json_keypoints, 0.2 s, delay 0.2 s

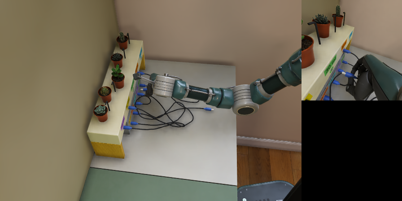R 584 -416 130, 38 -14 -91, -33 -94 1, 2, tips 18 34 106, 18 57 108, 7 45 63, -10 42 56, -22 42 51. Base. Camera 633 421 1134, -4 -61 -79, -99 14 -5
{"arm": {"points": [538.8, -398.9, 239.5, 587.8, -405.6, 129.6, 580.7, -426.1, 129.8], "thumb": [18.0, 34.2, 105.8], "index": [18.5, 56.5, 107.9], "middle": [6.6, 45.3, 62.6], "ring": [-10.4, 42.0, 56.1], "little": [-22.0, 41.6, 50.6]}, "base": [0.0, 0.0, 0.000]}

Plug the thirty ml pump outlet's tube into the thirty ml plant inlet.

{"arm": {"points": [545.9, -399.9, 236.0, 594.7, -406.8, 126.2, 588.3, -425.7, 126.3], "thumb": [18.8, 41.8, 101.3], "index": [20.7, 47.7, 103.3], "middle": [6.6, 45.4, 62.7], "ring": [-10.6, 42.2, 56.0], "little": [-21.6, 41.7, 50.5]}}
